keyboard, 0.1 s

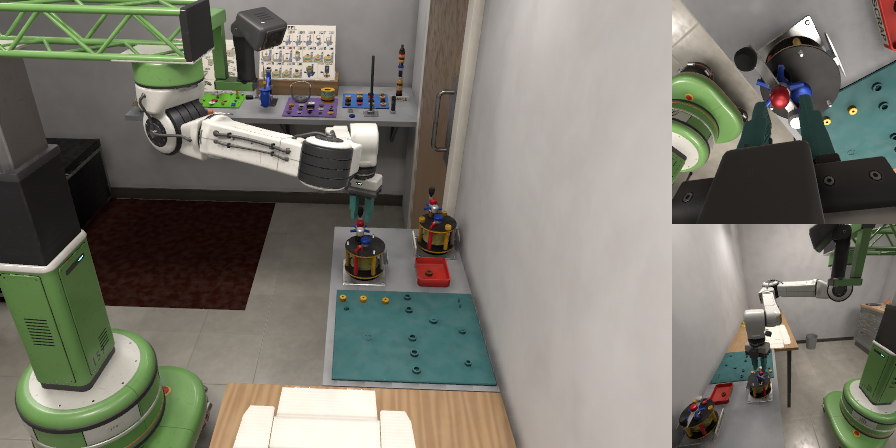R 77 717 1253, 0 100 0, 91 0 -41, 30. Base. Camera 897, 1 51 86, 100 -1 0

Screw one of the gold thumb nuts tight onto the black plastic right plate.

> d7 r6 s19 e1
